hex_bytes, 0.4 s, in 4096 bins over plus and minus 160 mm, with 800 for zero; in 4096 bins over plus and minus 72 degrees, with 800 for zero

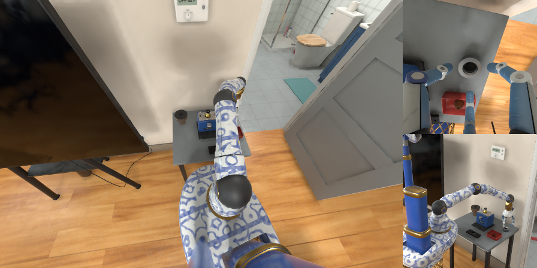R 230 749 700, 0 100 -1, 97 -1 -23, 73, tips 0 -44 146, 39 22 146, -39 22 147. Base. Camera 1477, 0 83 56, 100 0 0

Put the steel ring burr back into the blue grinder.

80280D8697FE7F47F07AF800800800800800800800800800800800800
